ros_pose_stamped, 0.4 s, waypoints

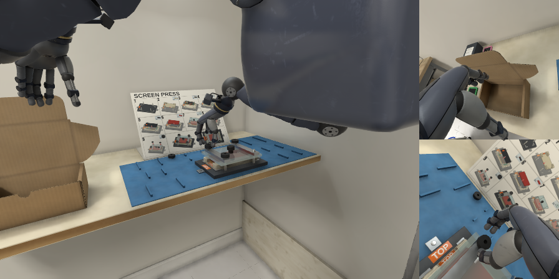R 545 -39 82, 0 0 -100, 94 35 0, 38, tips 16 20 124, 23 73 125, 6 74 125, -10 40 66, -21 39 60. L 463 374 268, 0 0 -100, -81 -58 0, 96, tips 15 12 123, 21 -106 124, 4 -106 125, -13 -107 122, -28 -104 102. Camera -116 297 301, 85 -45 -27, -47 -88 -3
right_pose: {position: {x: 0.5451, y: -0.0388, z: 0.0819}, orientation: {x: 0.570, y: 0.822, z: 0.001, w: 0.000}}
right_gripper: {position: 0.0384}
right_thumb: {thumb_x: 0.0159, thumb_y: 0.0201, thumb_z: 0.1238}
right_index: {index_x: 0.0233, index_y: 0.0733, index_z: 0.1249}
right_middle: {middle_x: 0.0063, middle_y: 0.0737, middle_z: 0.1251}
right_ring: {ring_x: -0.0096, ring_y: 0.0401, ring_z: 0.0657}
right_little: {little_x: -0.0212, little_y: 0.0390, little_z: 0.0595}
left_pose: {position: {x: 0.4626, y: 0.3737, z: 0.2682}, orientation: {x: -0.890, y: 0.456, z: -0.001, w: 0.001}}
left_gripper: {position: 0.0960}
left_thumb: {thumb_x: 0.0150, thumb_y: 0.0120, thumb_z: 0.1231}
left_index: {index_x: 0.0211, index_y: -0.1056, index_z: 0.1242}
left_middle: {middle_x: 0.0040, middle_y: -0.1062, middle_z: 0.1253}
left_ring: {ring_x: -0.0126, ring_y: -0.1069, ring_z: 0.1215}
left_little: {little_x: -0.0281, little_y: -0.1044, little_z: 0.1022}

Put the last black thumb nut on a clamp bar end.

right_pose: {position: {x: 0.6065, y: 0.0138, z: 0.1020}, orientation: {x: 0.571, y: 0.821, z: 0.000, w: 0.000}}
right_gripper: {position: 0.0425}
right_thumb: {thumb_x: 0.0158, thumb_y: 0.0181, thumb_z: 0.1239}
right_index: {index_x: 0.0233, index_y: 0.0755, index_z: 0.1249}
right_middle: {middle_x: 0.0063, middle_y: 0.0754, middle_z: 0.1251}
right_ring: {ring_x: -0.0097, ring_y: 0.0401, ring_z: 0.0659}
right_little: {little_x: -0.0210, little_y: 0.0390, little_z: 0.0591}
left_pose: {position: {x: 0.4627, y: 0.3749, z: 0.2676}, orientation: {x: -0.890, y: 0.456, z: -0.001, w: 0.001}}
